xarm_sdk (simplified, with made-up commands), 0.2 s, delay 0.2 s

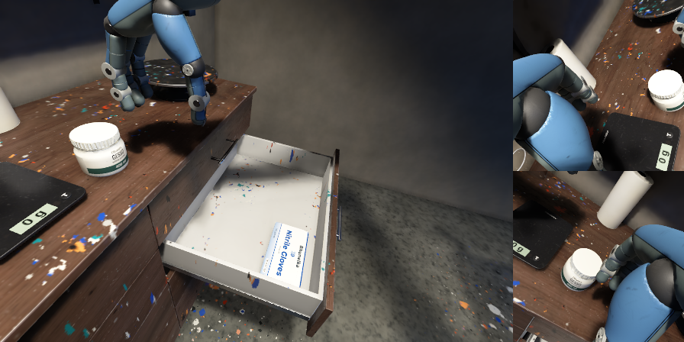R 680 75 1044, -2 -2 -100, 70 71 -3, 116, tips 26 4 198, 37 146 200, 7 146 199, -22 147 193. L 619 372 1114, 0 0 -100, -100 0 0, 154, tips 27 17 196, 37 -167 198, 7 -168 200, -22 -169 194. Camera 247 130 1235, 66 -42 -62, -46 -88 11
right.set_servo_cartesian([679.6, 75.1, 1044.3, -178.4, -0.2, 135.4])
right.set_gripper_position(644)
right.move_thumb(26.3, 4.0, 198.1)
right.move_index(36.8, 146.1, 199.9)
right.move_middle(7.0, 146.5, 199.4)
right.move_ring(-22.0, 146.8, 193.2)
left.set_servo_cartesian([619.2, 372.0, 1113.8, 179.9, 0.1, -90.0])
left.set_gripper_position(850)
left.move_thumb(26.5, 17.3, 196.4)
left.move_index(37.1, -167.1, 198.5)
left.move_middle(7.1, -167.7, 199.6)
left.move_ring(-22.0, -168.6, 193.7)

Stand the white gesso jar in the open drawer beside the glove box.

right.set_servo_cartesian([733.1, 168.0, 1042.0, -179.9, 0.1, 134.8])
right.move_thumb(26.4, 3.7, 198.1)
right.move_index(36.7, 145.9, 199.8)
right.move_middle(7.0, 146.9, 199.5)
right.move_ring(-22.0, 146.6, 193.2)
left.set_servo_cartesian([619.2, 371.8, 1114.0, 179.9, 0.0, -90.0])
left.move_thumb(26.4, 17.3, 196.4)
